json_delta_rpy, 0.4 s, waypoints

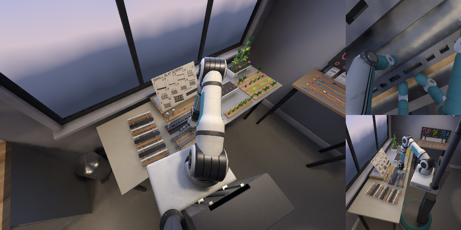R 415 -211 25, 0 0 -100, -99 -17 0, 41, tips 0 -29 146, 112 -37 130, 17 23 146, -17 23 147, -109 -35 132. Base. Camera 7 156 1015, 50 -22 -83, -41 -91 0

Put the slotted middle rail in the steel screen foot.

{"arm": {"position": {"x": 0.0, "y": 0.0, "z": 0.4}, "grip": 0.10, "thumb": {"thumb_x": 0.0, "thumb_y": 8.4, "thumb_z": 0.0}, "index": {"index_x": -0.6, "index_y": -0.1, "index_z": 0.5}, "middle": {"middle_x": -4.8, "middle_y": -6.5, "middle_z": 0.0}, "ring": {"ring_x": 5.1, "ring_y": -5.4, "ring_z": 0.0}, "little": {"little_x": -3.4, "little_y": -1.6, "little_z": -3.8}}}
